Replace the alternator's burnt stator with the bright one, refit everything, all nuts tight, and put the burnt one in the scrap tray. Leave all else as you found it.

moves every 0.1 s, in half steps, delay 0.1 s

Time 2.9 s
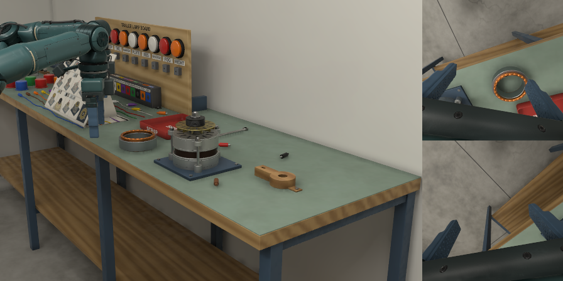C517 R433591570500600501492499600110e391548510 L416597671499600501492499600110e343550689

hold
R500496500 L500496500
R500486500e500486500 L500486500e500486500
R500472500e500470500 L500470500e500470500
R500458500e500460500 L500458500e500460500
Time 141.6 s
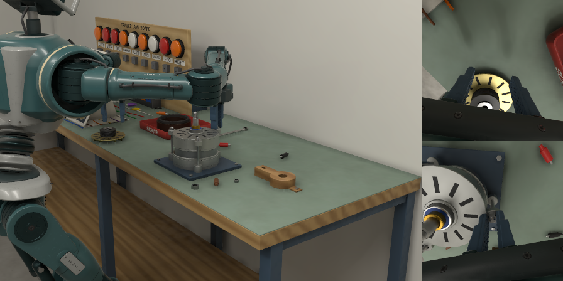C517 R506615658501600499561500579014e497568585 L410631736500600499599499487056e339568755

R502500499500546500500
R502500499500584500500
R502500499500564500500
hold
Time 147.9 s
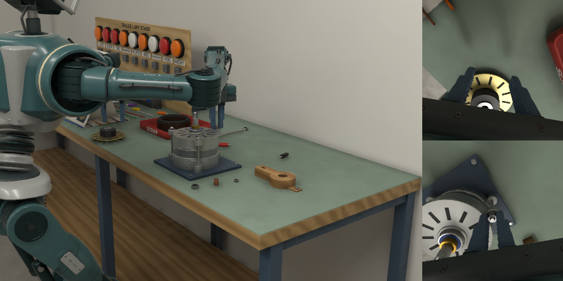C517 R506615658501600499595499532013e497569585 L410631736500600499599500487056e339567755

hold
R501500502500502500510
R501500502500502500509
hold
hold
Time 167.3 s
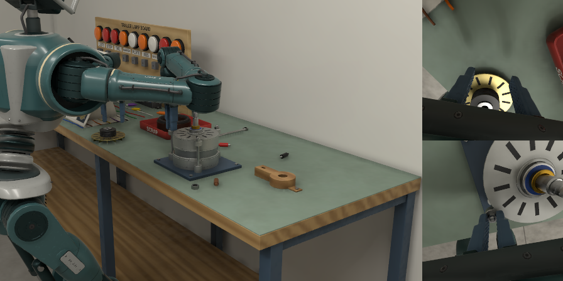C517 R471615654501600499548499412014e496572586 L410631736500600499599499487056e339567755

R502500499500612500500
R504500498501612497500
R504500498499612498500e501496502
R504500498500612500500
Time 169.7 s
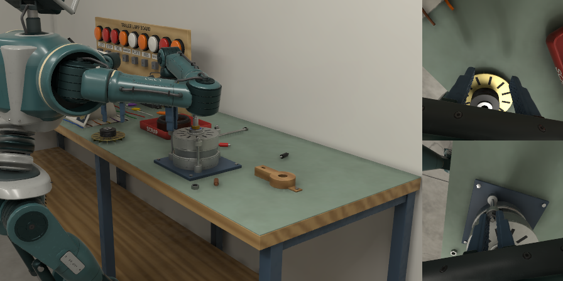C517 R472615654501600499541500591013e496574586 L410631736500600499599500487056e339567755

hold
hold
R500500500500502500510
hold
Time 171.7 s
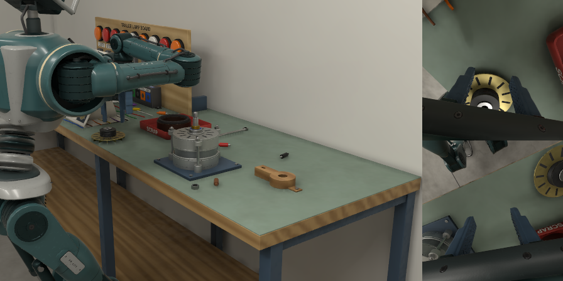C517 R431608685501600499451502587056e483564630 L410631736500600499599500487056e339567755

R418504559501442502500
R424512554501442502500
R438528545501442502500e445504546
R455548534500440500500
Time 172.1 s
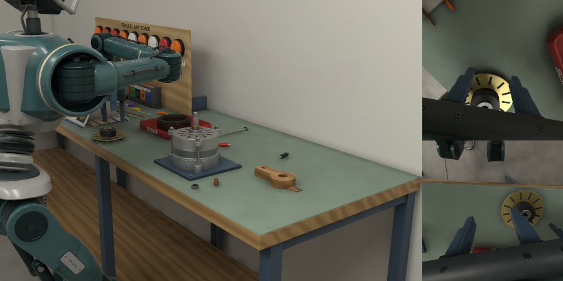C517 R413610697501600499418501557056e469564646 L410631736500600499599500487056e339567755

R472566521502442499500
R487580509501444502500
R499576503501458502500
R502556499
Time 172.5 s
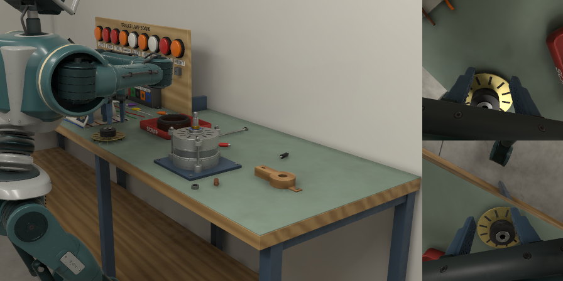C517 R408625701501600499402501518056e462570651 L410631736500600499599500487056e339568755

R500532500500496500500e500526496
R500514500
hold
hold
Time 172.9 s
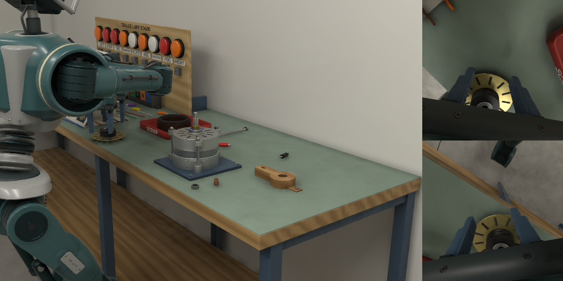C517 R408631701501600499401501513056e462575650 L410631736500600499599500487056e339567755

hold
R503514501 L502516499
R503532501 L502532499
R503544501 L501544497
R502542504 L500544496
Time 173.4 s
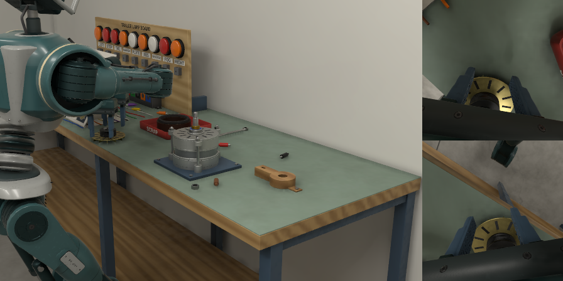C517 R409636701501600499401501514056e462577650 L410636736500600499599500487056e339568755

R503530510 L499530489
R502514517 L499514485
R501504520 L497504481
R504502521 L496502479
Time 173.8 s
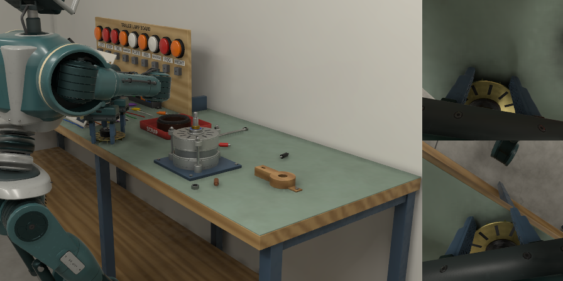C517 R409641703501600498401501513056e460580650 L410641734500600500599500487056e341571755

R504500521 L497502477
hold
hold
R504488521 L496488475
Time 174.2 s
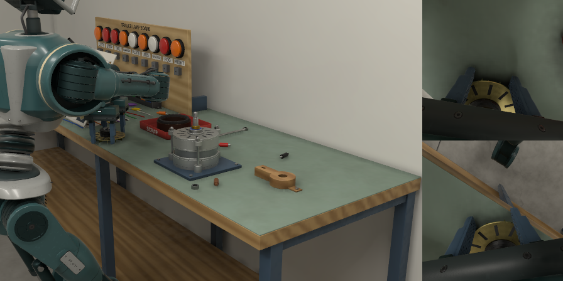C517 R409641703501600496401501513057e459580651 L410641734501600502599500487056e341571755

R504472521 L496472475
R504446521 L497452477
R505428518 L496438475
R506416517 L498424474
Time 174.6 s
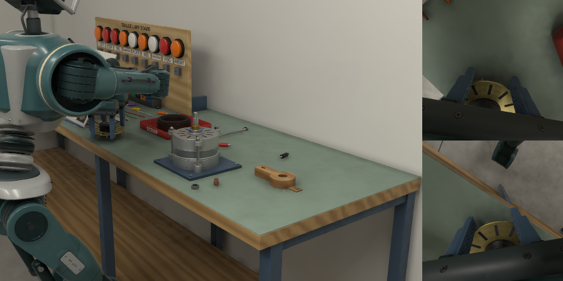C517 R409637703501600495401501512057e459578651 L410636735501600503599500486056e340569756

R510412515e511452499 L502420472
R516416510e517452494 L508422467
R523422502 L515430459e528472502
R535432494 L526440449
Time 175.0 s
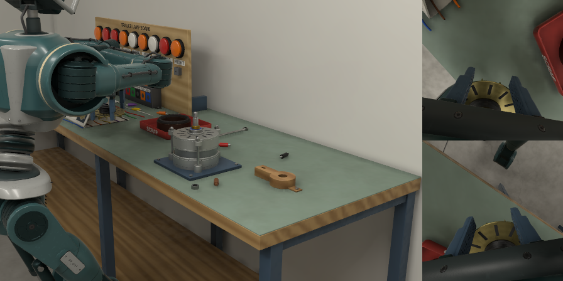C517 R410618702501600495401502512057e461570651 L412617733501600502599500486056e341564756

R542440486 L534448443
R552450478e549456460 L544458435
R559458470e555454450 L551466427
R565462465e556470443 L559470421
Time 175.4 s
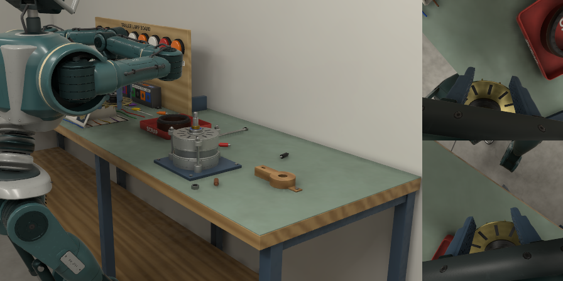C517 R419607694501600495401502512057e470563645 L421607725500600503599500487056e352559756

R570466460e557484435 L564472418
R571466459 L564474418
R571468459e550474426 L563474417
R570468460e546464418 L563476417
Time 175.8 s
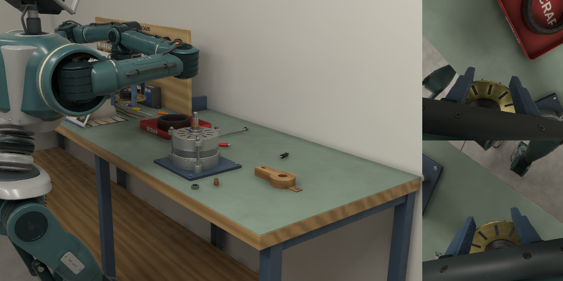C517 R433602681501600495401501512057e482559632 L435601713500600503599500487056e372555753

R571470458e541474417 L565476416
R571474458e536490417 L564480414
R572476457e531496415 L566482413
R572480457 L566486413
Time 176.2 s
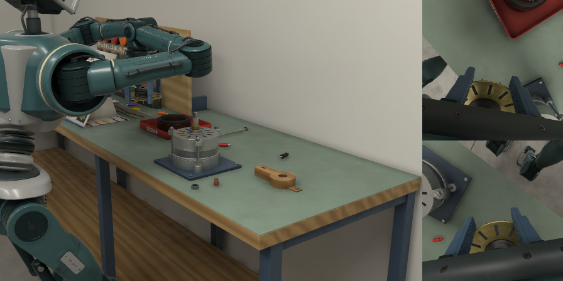C517 R448598668501600495401501512057e491554614 L450597700500600503599501487056e390551745

R571484458 L564488414
R572488457 L566492413
R572490457 L566494413e564492432
R571492455 L565496411e560494427
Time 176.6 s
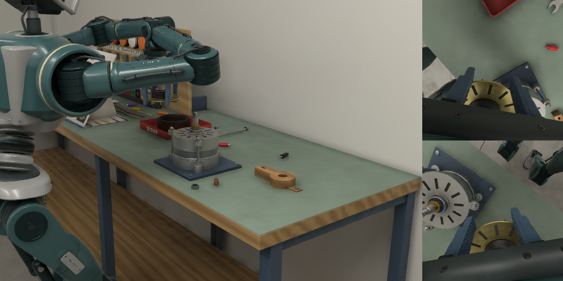C517 R462596655500600495401501512057e496556595 L465596688500600503599501487056e405550733

R571492455 L565496411e557500422
R571492455 L565496411e555502414
R570492456510504497500 L563496412e549502410
R563492461 L555496418e543500411
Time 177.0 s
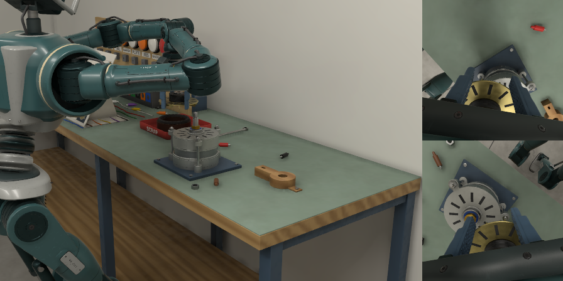C517 R477596642500600495401501512057e496558576 L480596675500600503599500487056e417549716

R553492471 L546496427
R540494482 L532496439
R528494493 L519496450
R515494504 L507496461
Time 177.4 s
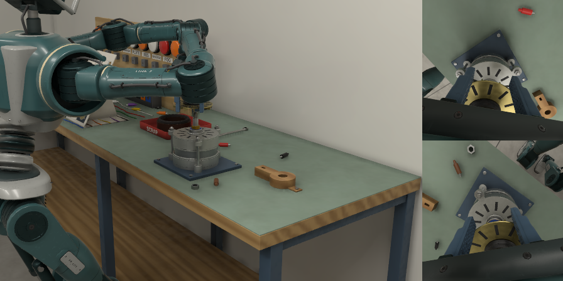C517 R487596633500600496401501512057e493560564 L490596666501600503599500487056e424549700

hold
L495496473
hold
R502496517 L495498473
R504508516 L495510471
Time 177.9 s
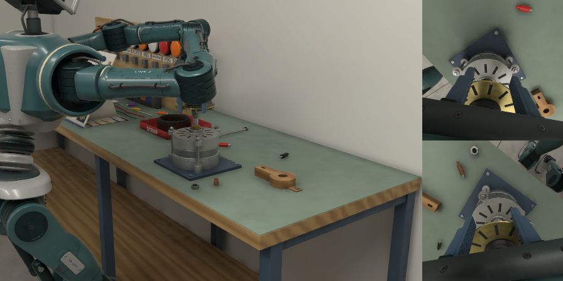C517 R488596632501600496401501512057e493560562 L491596665501600503599499487056e425549698

R503522514 L496522470
R503526514 L496528470
R503524514 L496526470
R502522517 L495524473
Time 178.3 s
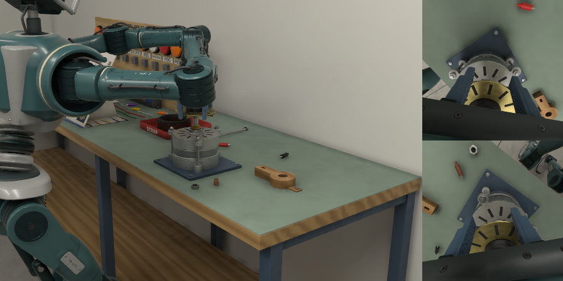C517 R488601631500600496401501512057e492562561 L492601665501600503599499487056e426552698

R502516517 L493520472
R502506517 L493510472
R502498517
hold
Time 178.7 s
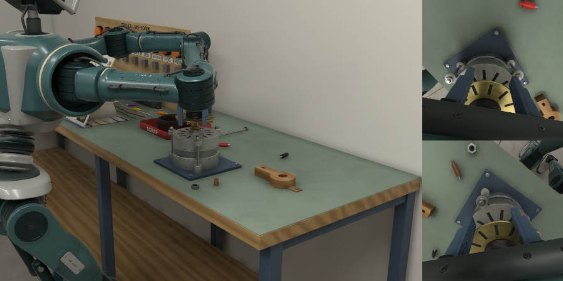C517 R488605631500600496401501512057e492564560 L492605665501600503599499487056e426554699

hold
R502500517 L495504471
R502508517 L495512471
R502514517 L495518471
R502514517 L495518473
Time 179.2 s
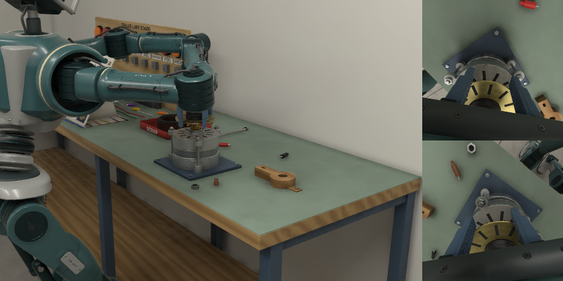C517 R488607631500600496401501512057e492565560 L492607665501600503599499487056e426555699

R502512517 L495516473
R502510517 L495514473
R502504517 L495508473
hold
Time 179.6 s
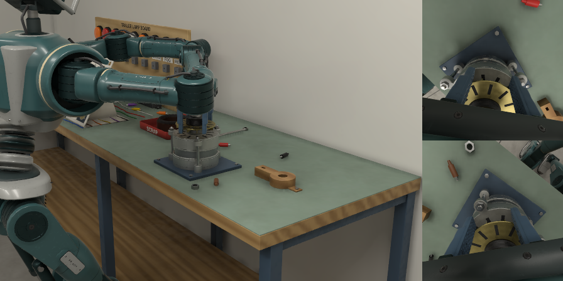C517 R488611631500600496401501512057e492566560 L492611665501600503599499486056e426558699

hold
R503494505506504499483 L497500490492500502500
R501492493506502499500 L500498509
R500480487506496499500 L501484529e494488519
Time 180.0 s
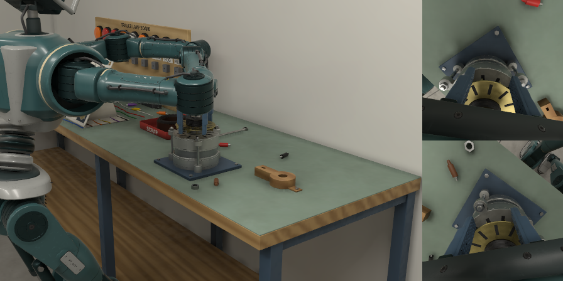C517 R488612631501600496401501512057e492566559 L492611665501600503599499486056e426558699

R501470479504488500500e490484476 L497470548
R503478456500466500500e479488454 L478464558
R505492430500444500500e466496432 L457466562
R507502416500436500500e451500417 L440470564
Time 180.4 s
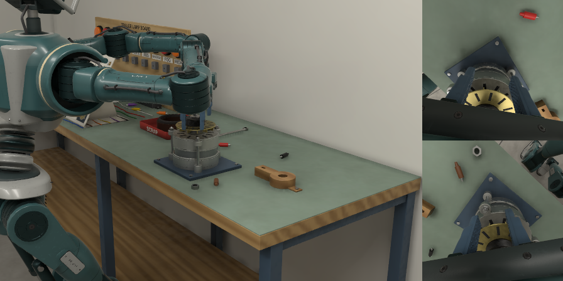C517 R489607627501600499400501505040e489564552 L491607672501600500599499486056e423555707

R508508413500434500500e442498417 L432472566
R504522424498432501500 L429472567
R504538437497432499500 L429472567
R504558455499432498500 L430474565
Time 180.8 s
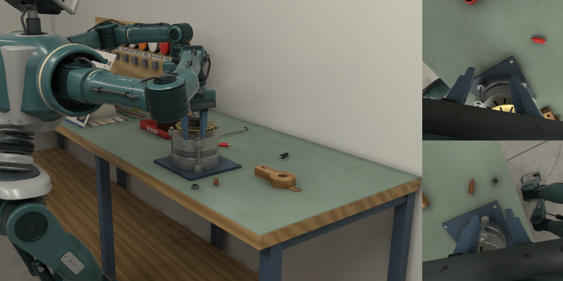C517 R490609608501600499412500452040e477564535 L475600688501600499599499486056e412551726

R503574470500434500500 L432476561e436488559
R503584483498436501500 L447482549e447486542
R502586495500442500500 L464486536e463492528
R502568499500466500500 L482494518
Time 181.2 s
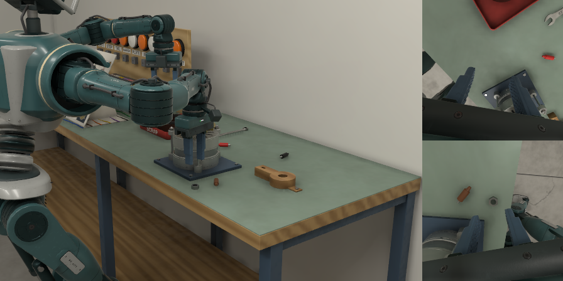C517 R490624600501600499446500416040e471565529 L461595700501600499599499486056e398549739

R500544500
R500520500
R500506500
hold
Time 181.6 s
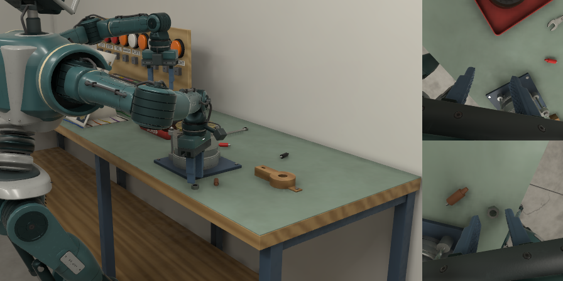C517 R491635600501600499460499409040e472567529 L459594702500600499599500486056e396549741

hold
R500508500500530500491
R502516499500560500500
R501520497500562500500
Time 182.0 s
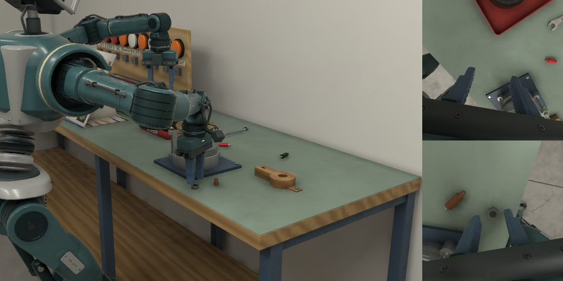C517 R491637600501600499446499416033e472567530 L459594702500600499599500486056e396549741

R500520500502548499500
R500520500502526499500
R500518500500508500469
hold
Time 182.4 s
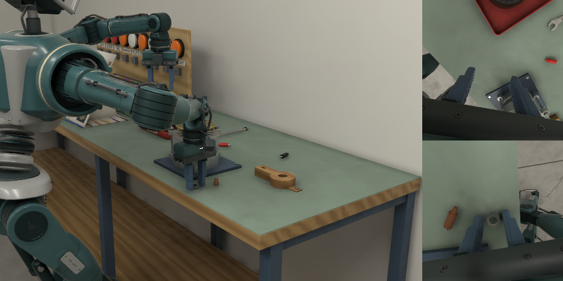C517 R491641600501600499424500436027e472567530 L459594702500600499599500486056e396549741

R501504502
hold
hold
hold
R500482500500496500500
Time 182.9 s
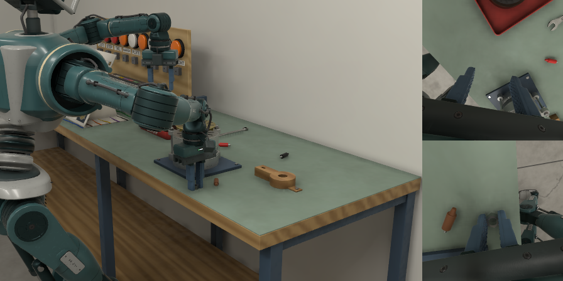C517 R491641600501600499424500436018e472568530 L459594702500600499599500486056e396549741

R500454500500488500500
R500422500500462500500
R500402500500436500500
R500394500500424500500
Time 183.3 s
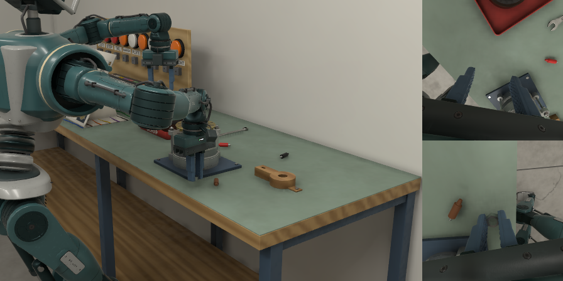C517 R491634600501600499429500430018e471566529 L459594702500600499599500486056e396549741

R500394500498420501500
R499396503498420501500
R498400510498422501500
R498414523500422500500
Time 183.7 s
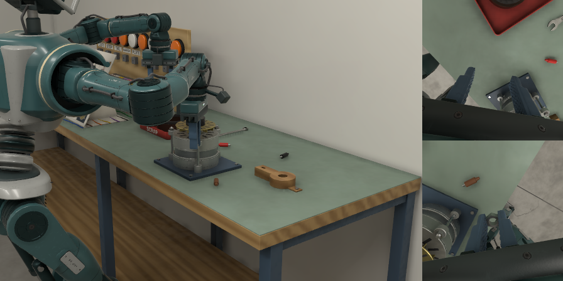C517 R491609600501600499485499401018e471564529 L459594702500600499599500486056e396549741

R499430538500420500500e542488544 Le500502500
R499448556498420501500e552486559
R499464570497422499500e555484573
R499480586500422500500
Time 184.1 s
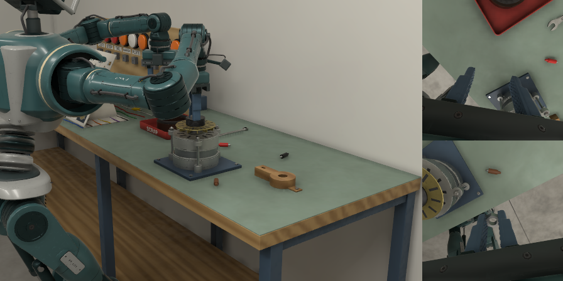C517 R490594606501600500536499407018e480562538 L459594702500600499599500486056e396549741

R499492599500422500500
R498498606500422500500
R499500606500426500500e536482598
R499502595500438500500e524478588
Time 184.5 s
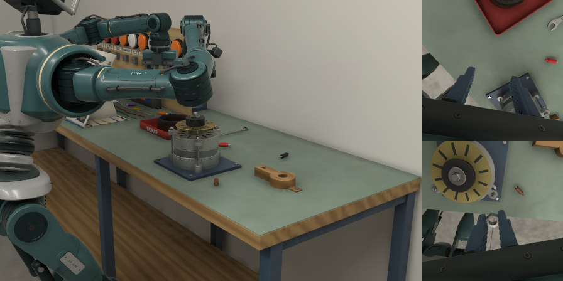C517 R490590626501600499582498443018e492560559 L459594702500600499599500486056e396549741

R499504581502454499500e516490572
R499512552502474499500e509502545
R501520524
R501514506
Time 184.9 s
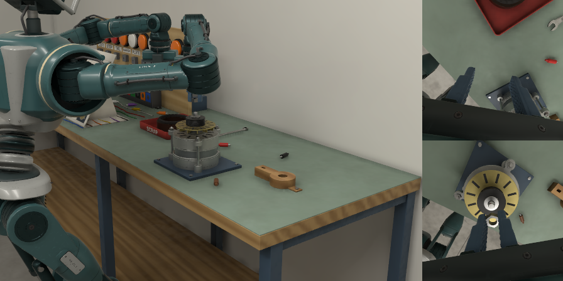C517 R490591646501600499599499483018e496557575 L459594703500600499599500486056e396549741

hold
hold
R502514499
R503528501
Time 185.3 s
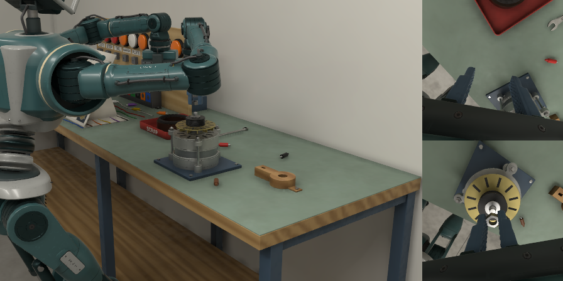C517 R490593647501600499599499483018e496558576 L459594702500600499599500486056e396549741

R503530501
R500524500
R499522498
R500520500
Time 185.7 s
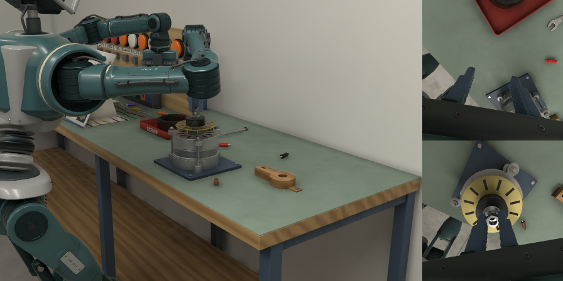C517 R490599647501600499599499483018e496561575 L459594702500600499599500486056e396549741

hold
R502504499
R502504499500500500500
hold
R502504499500508500500
R502504499500546500500
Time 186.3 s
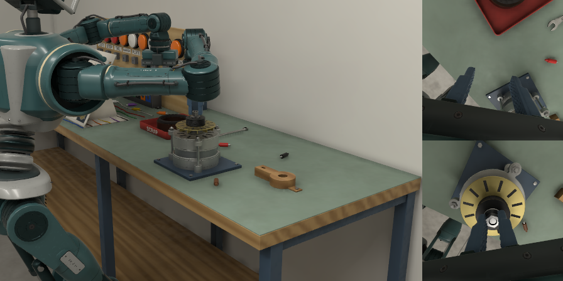C517 R490601647501600500599499483018e496562575 L459594702500600499599500486056e396549741

R502504499500580500513
R502504499500562500500
hold
R500500500500504500500
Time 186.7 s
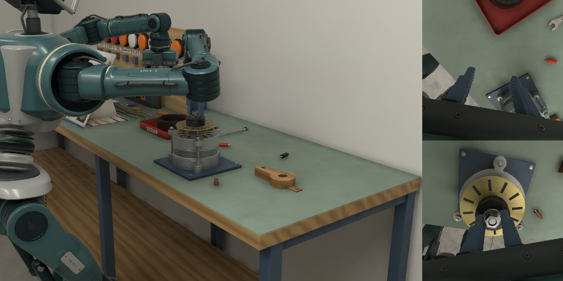C517 R490602647501600499584499446030e496562575 L459594702500600499599500486056e396549741

R497500499e499490498
R485500488
R468498480
R456498497
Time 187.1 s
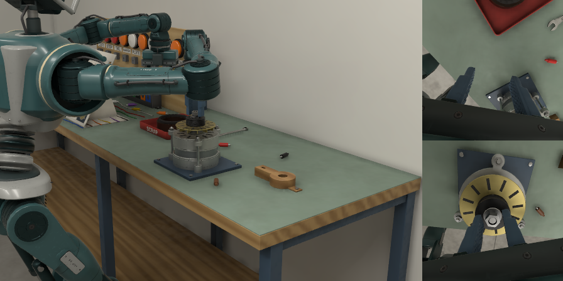C517 R489602646501600499583499445031e496561573 L459594703500600499599500486056e396549741

R456500524
R479500538
R508498538
R526498538
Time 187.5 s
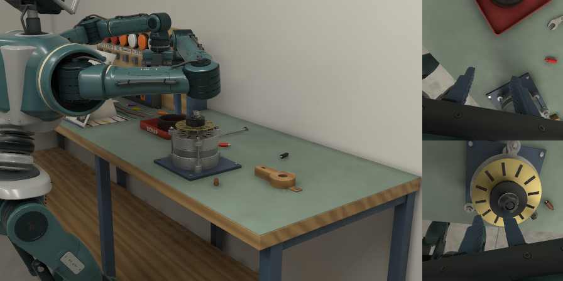C517 R481602647501600499583499445031e496561577 L459594702500600499599500486056e396549741

R537498533
R541500506
R546500477
R521500462
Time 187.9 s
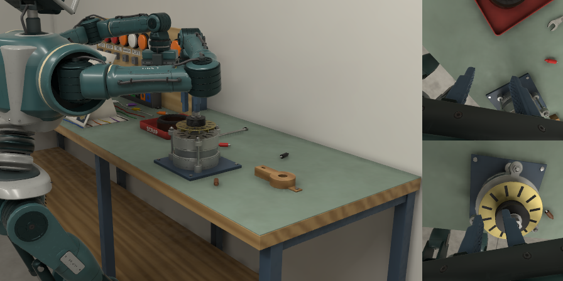C517 R488601654500600499583499445031e497561582 L459594703500600499599500486056e396549741

R491500464
R474500466
R471500470
R463500494
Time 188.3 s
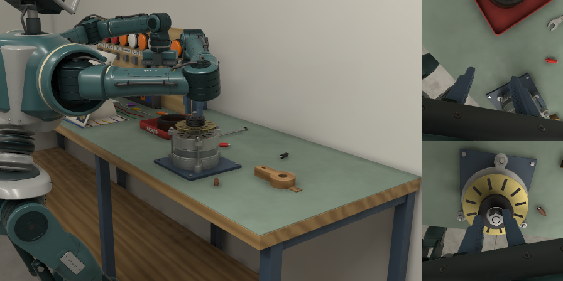C517 R488601646501600499583499445031e496562574 L459594702500600499599500486056e396549741

R460500523e504488530
R480500537e505488540
R510500538
R526498538
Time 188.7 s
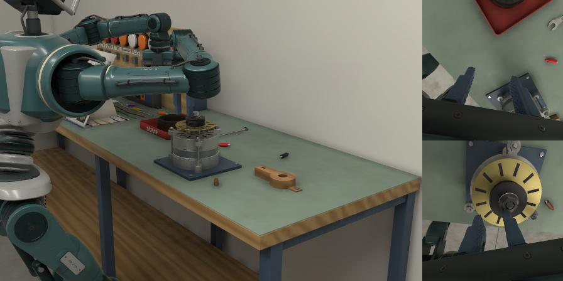C517 R481602648501600499583499445031e496561577 L459594702500600499599500486056e396549741

R535498534
R543498505
R550498475
R523498461
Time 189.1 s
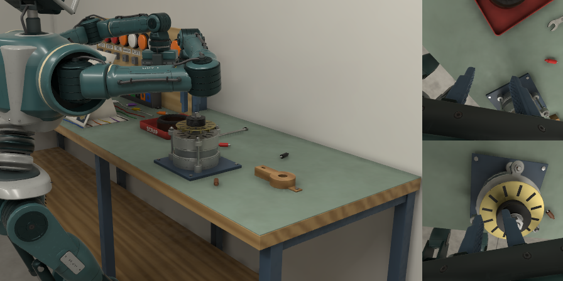C517 R487602654500600499583500445031e496561582 L459594703500600499599500486056e396549741

R494498465
R491500478
R504500489499492498500
R507500496500454500500
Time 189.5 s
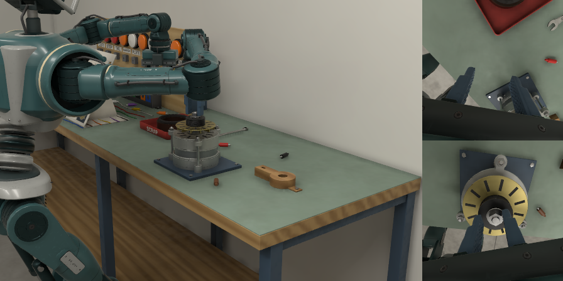C517 R489601647501600499583499445031e496561575 L459594702500600499599500486056e396549741

R504500498498420501500
R502500499498440501500
R500500500500478500500
hold
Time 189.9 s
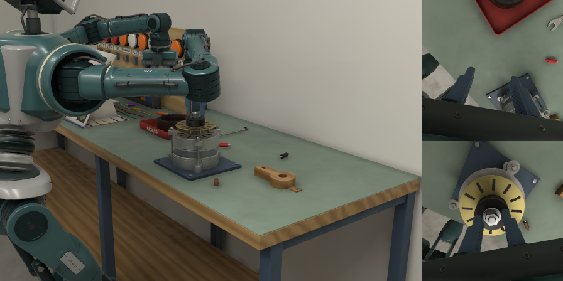C517 R490601647501600499598499482031e496562574 L459594702500600499599500486056e396549741

R500500500500500500469
hold
hold
hold
